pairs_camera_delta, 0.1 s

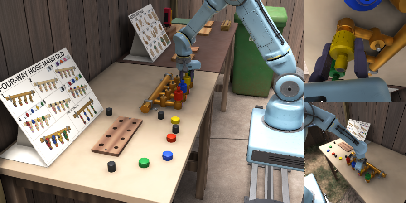R 141 -101 1564, 1 90 44, -98 10 -20, 37. Camera 662, 0 -90 -44

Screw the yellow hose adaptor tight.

position x=+2 y=-3 z=+9 rotation rx=+0.6 ry=+25.9 rz=+13.1 grip=-8
